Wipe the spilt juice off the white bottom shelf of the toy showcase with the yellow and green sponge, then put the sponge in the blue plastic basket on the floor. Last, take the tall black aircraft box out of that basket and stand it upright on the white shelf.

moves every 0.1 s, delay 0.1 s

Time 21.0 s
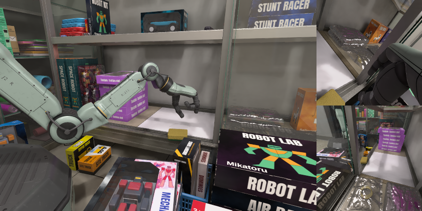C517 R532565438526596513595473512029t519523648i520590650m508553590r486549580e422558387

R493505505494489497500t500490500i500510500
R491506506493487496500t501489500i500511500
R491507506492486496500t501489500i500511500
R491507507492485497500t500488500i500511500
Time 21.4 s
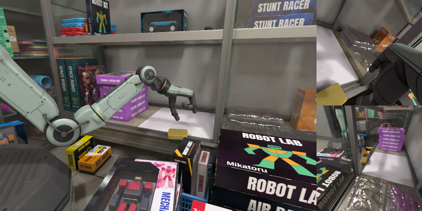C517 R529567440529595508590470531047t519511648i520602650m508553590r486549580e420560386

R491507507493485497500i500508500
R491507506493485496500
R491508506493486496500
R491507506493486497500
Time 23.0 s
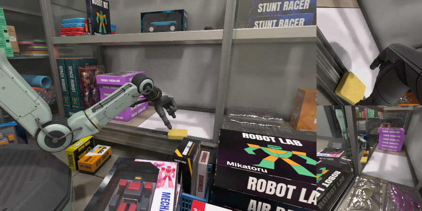C517 R514579451548587498525489596062t519501648i520611650m508553590r486549580e414564384

R499501501499498500500
hold
hold
R502510500t500504500i500499500
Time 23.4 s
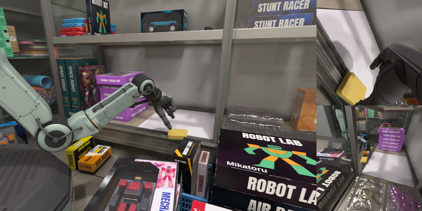C517 R514580451549587498521490597062t519501648i520611650m508553590r486549580e414564384

R505521500500500501500i500495500
R507527500501499501500t500510501i500491501m500500499r500500499
R507526500t500502500i500499500m500499500r500499500
R506524500t500502500i500499500
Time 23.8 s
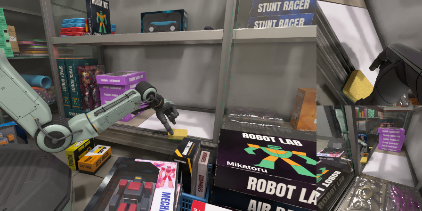C517 R516589451548588499520490597052t519508649i520605651m508553589r486549580e414564383

R505521500500500501500t500497500i500502500
R503512500
R501503500
hold
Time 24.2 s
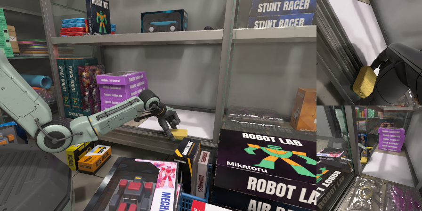C517 R518596451547588499521490597055t519505649i519607650m508552590r486548580e414564383

Rt500502500i500501500
Rt500505500i500498500
Rt500509500i500494500
Rt500510500i500491499
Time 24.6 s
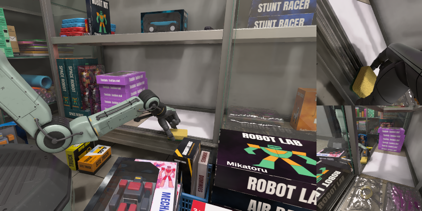C517 R518596451547588499521490597052t519508649i519606651m508552590r486548580e414564383

Rt500511500i500491500
Rt500509500i500491500
Rt500502500i500495500
Rt500502500i500495500
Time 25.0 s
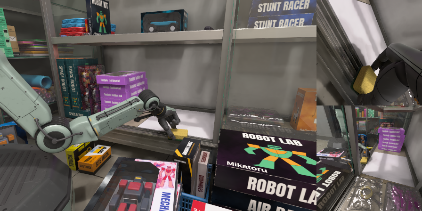C517 R518596451547588499521490597037t519519649i519596650m508552590r486548580e414564383

Rt500503500i500494500
hold
Rt500500499i500499500
Rt501516497i502484497m500501498r500501498
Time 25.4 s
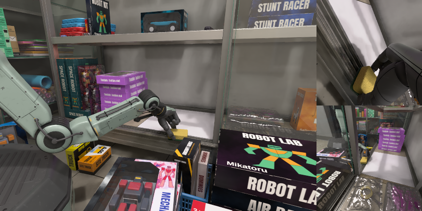C517 R518596451547588499521490597035t519518649i519593650m508552590r486548580e414564383

Rt502531493i504469492m500500496r500500496
Rt504540489i506461488
Rt503530492i504472492m500500496r500500496
Rt502517496i502484496m500500496r500500497
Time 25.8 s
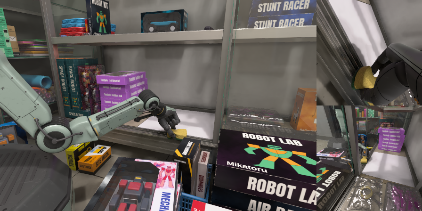C517 R518596451547588499521490597008t520537646i522575647m508552586r486548576e414564383

Rt500508499i500492499r500500497
Rt500505500i500495500m500500496r500501497
Rt500504500i500496500r500501497
Rt500504500i500495500m501500496r500501497
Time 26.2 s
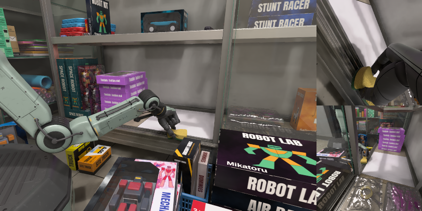C517 R518596451547588499521490597013t520533648i521579649m508552581r486549572e414564383

Rt500504499i500496499m500501497r500501497
Ri501495499m500501500r500501499
R500499500t501505499i501496499m500501503r500500502
R502490502501501502500t501505500m500500505r500500504
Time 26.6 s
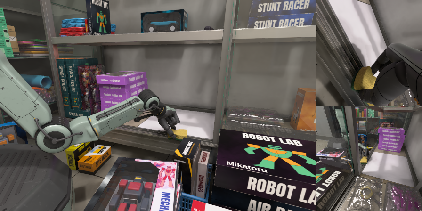C517 R518596451547588499521490597019t519529649i520582650m508553578r486550569e414564383

R504481505502502504500t500504500m500500505r500499504
R506481506503505508500i500495499m500499504r500499504
R506488506504508513500m500500503
R507491506505509515500m500500503r500500503
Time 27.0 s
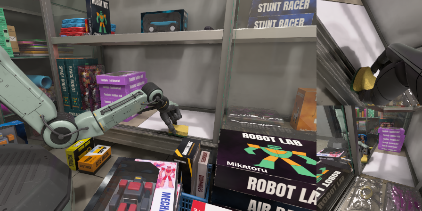C517 R519589453538592500527489596022t519527649i520584650m508552584r486549575e418561385

R507492506506509515500
R507492506506509515500
R507492506505509515500m500500501r500500501
R508492506505509514500
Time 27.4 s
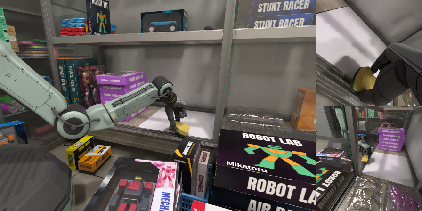C517 R521586456516599504543489590023t519527649i520584650m508552586r486549577e428555388

R508492505505509514500m500500501
R507493505506509514500
R507493505506509514500
R507494505507509514500
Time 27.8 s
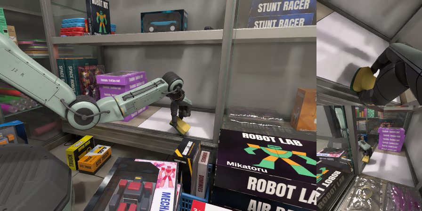C517 R524583459495599512557493582023t519527649i520584650m508552587r486549577e436548390

R507495505508510513500
R507497504509510512500r500500501
R507498504510509511500
R506500504512509511500
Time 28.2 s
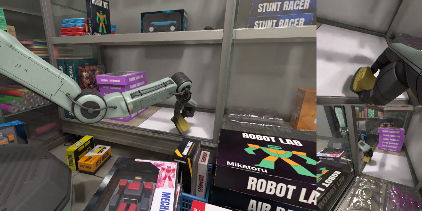C517 R526581462478594526569497572023t519527649i520584650m508552587r486549578e442542390

R506501503513509510500
R505502503513509509500
R504502503513509508500
R505503503513510508500t501506499
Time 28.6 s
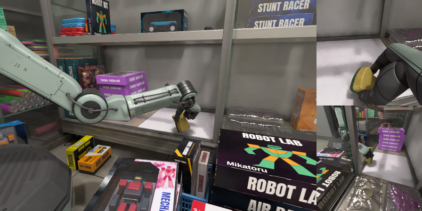C517 R528581465469583547579495561023t519527649i520584650m508552587r486549578e444541387

R505503503513510508500
R504503504513509508500
R504504504513509508500
R504504504514509509500
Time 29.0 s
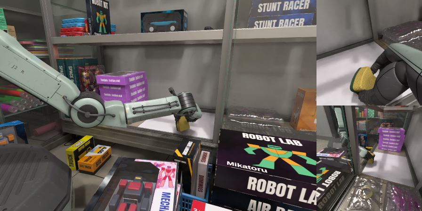C517 R530582467467567566588495548023t519527649i520584650m508552587r486549578e443543385

R504503503513509508500
R504503503512509507500
R503504503511508507500
R502507503508506505500
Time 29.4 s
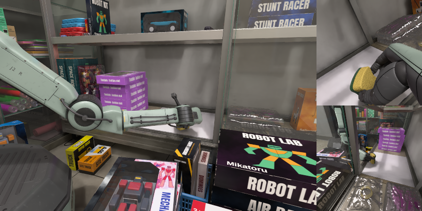C517 R532582469470549582594498535023t519526649i520584650m508552587r486549578e441545383

R501508502505504503500
R500505501
hold
hold
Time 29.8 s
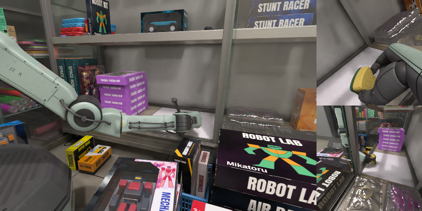C517 R532585470472542586595500531023t519526649i520584650m508552587r486549578e440546383

Rt500506499i501495500m500500501
Rt500500499i500501500
Rt500489500i500512500m500500502r500500501
Rt501482499i500518499
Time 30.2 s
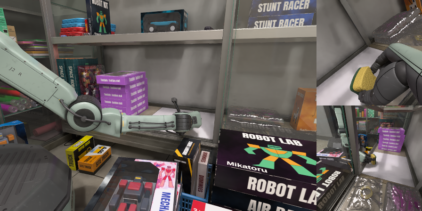C517 R532585470472542586595500531027t519524649i520588651m508552588r486549578e440546383

Rt500483499i500516499
Rt500489499i500511499
Rt500496500i500504500
Ri500501500
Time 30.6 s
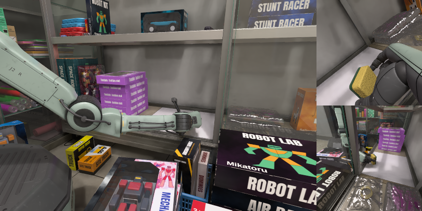C517 R532585470472542586595500531055t519506648i519607650m508552589r486549579e440546383

R500500500499500500500t500501500i500499500
R500499501496500499500
R499497502492500497500i500499500
R499496502487500496500
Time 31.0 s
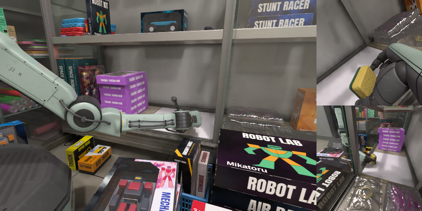C517 R532585470473546584595500531054t519507648i520606650m508552589r486549579e440546383

R499496502484500495500
R499495503483499494500
R499495503482500494500
R499495503482500495500
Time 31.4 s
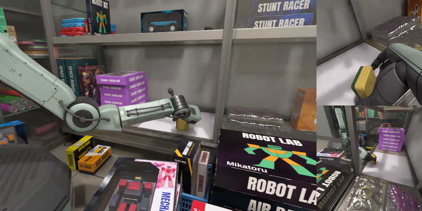C517 R532583470477567570595500531053t519507648i520606650m508552589r486549579e438548386

R499496503482500495500
R499495504482500494500
R499496504482500494500
R499496504482499494500
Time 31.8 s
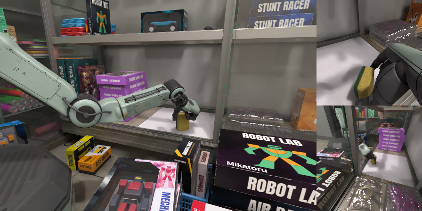C517 R532582471484585549595500530053t519507648i520606650m508552589r486549579e437546391

R499496504482499494500
R499496504482500494500
R499497505482500494500
R498498505482500495500
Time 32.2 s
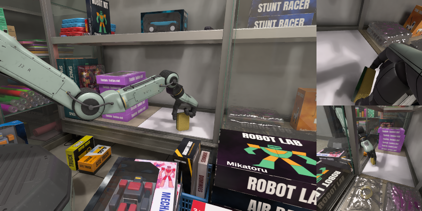C517 R532581472492597524595500531053t519507648i520606650m508552589r486549579e437543399

R498497504482500495500
R499497504483500494500
R499498504484500495500
R498499503487500496500
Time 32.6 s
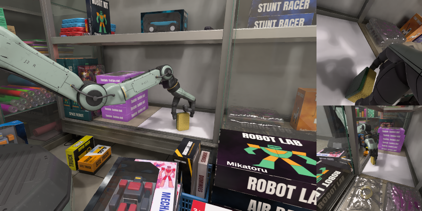C517 R532580472500600498595500531053t519507648i520606650m508552589r486549579e436538408

R499499502491500497500
R500500501495500498500
hold
hold
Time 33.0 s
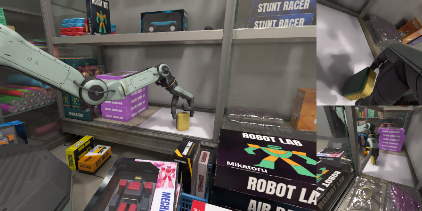C517 R532580472504599486595500530053t519507648i520606650m508552589r486549579e436534413

hold
R500500502
R499500504t500503500i500498500
Rt500506500i500495500
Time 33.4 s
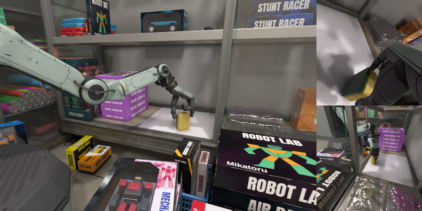C517 R532580473504599487595500530053t519507648i520606650m508552589r486549579e436534413

R500500501t500509500i500492500
Rt500511500i500490500
Rt500511500i500489500
hold
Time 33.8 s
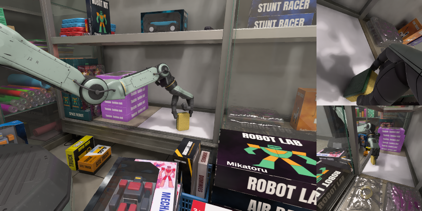C517 R532580474504599487595500530039t519517649i519597650m508552589r486549579e436534413

Rt502524496i503476496m500500497r500500497
Rt503539489i505462489m500500496
R500498499t504540487i506461487r500500496
R498489494501501500500t502528492i504474492m500500496r500500497
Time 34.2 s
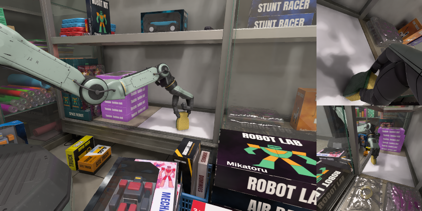C517 R532580473504599487595500530010t520536646i521577647m508552586r486549577e436534413

R496479488502502499500t501515496i502485496m500500496r500500497
R494479481505506497500t501509499i501492499m500500496r500501497
R492485476507511496500t500504500i500496500m500500496r500501497
R491489473509513495500t500503500i500496500m500500496r500501497
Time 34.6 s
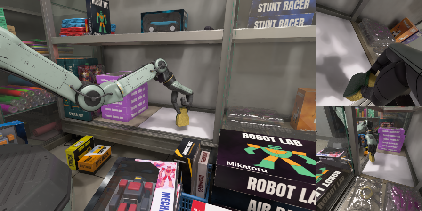C517 R530572467507599492597495524010t520536647i521577649m508552581r486550573e434539410

R492489473509514495500t500504500i500496500m500500496r500501497
R493490472509514495500t501504500i501496500m500501498r500501497
R493490473509514495500m500501501r500500499
R493492472508515495500t501506499i501495499m500500503r500499502
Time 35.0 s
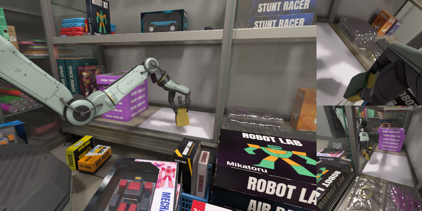C517 R527567456515599505599485502018t519530649i520582651m508553577r486551569e426550402

R494493471508515495500t500506499m500500505r500499504
R495494470507516496500t500506499i500495499m500500505r500499505
R497495469506517497500t500505499m500500504r500499504
R498497468506517498500m500500503r500499503
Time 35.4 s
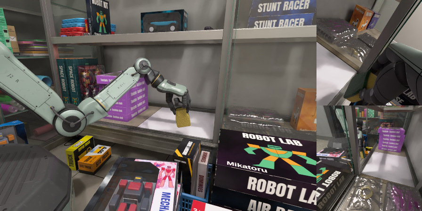C517 R524564443524596512595479476020t519529649i520583651m508553583r486549573e420557396

R499499468505517499500i501494499m499500503r500500502
R500499468504517499500r500500502
R501499467504517500500m500500502
R501499467504517500500i500494499
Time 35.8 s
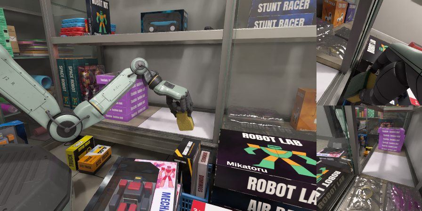C517 R524563429529595513585480451021t519528649i520584651m508552586r486549576e418559392

R500499468504517500500r500500501
R500499468504517500500m500500501
R501499467504517500500
R501499468504518500500
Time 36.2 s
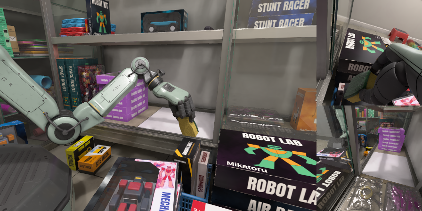C517 R525563414533594512570485430021t519528649i520584651m508552587r486549577e418560389

R501500468504517500500
R502501470505516500500
R503501471506516501500r500500501
R504502475508516502500
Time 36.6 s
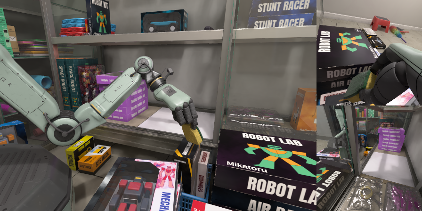C517 R525563400536593511549491413021t519528649i520584651m508552587r486549577e421560386

R504505477509515503500
R505506478510514503500
R505506480510513503500
R505505481510513503500i501494499
